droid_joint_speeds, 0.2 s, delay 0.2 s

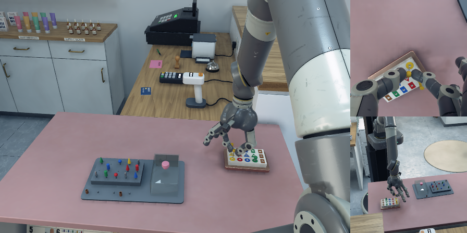R joints 7 45 -9 100 0 41 -68, 601 -131 82, 0 0 -100, 81 58 0, 7, tips 0 -16 176, 30 95 176, 0 14 178, -30 95 176. Torso joints 827. Base. Camera -74 253 697, 81 -21 -55, -24 -97 1

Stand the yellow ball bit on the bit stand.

[-0.01, -0.01, -0.01, 0.00, 0.01, 0.01, -0.01, 1.00, 0.000, 0.000, 0.000, 0.000, 0.000, 0.000, 0.000, 0.000, 0.000, 0.000, 0.000, 0.000, -0.004, 0.000, 0.000, 0.00]
